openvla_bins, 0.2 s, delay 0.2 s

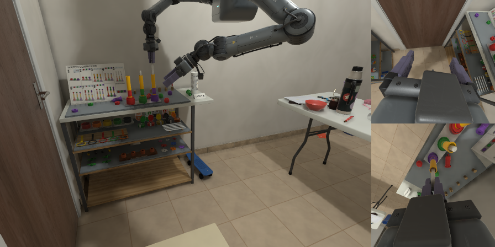R -240 -444 1454, 1 91 41, -93 -14 33, 10. L -85 -194 927, -78 59 21, -6 -41 91, 94. Base. Camera 1326, 0 -91 -41

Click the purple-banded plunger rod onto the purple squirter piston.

128 143 134 128 128 128 1 128 128 128 128 128 128 255 128 128 128
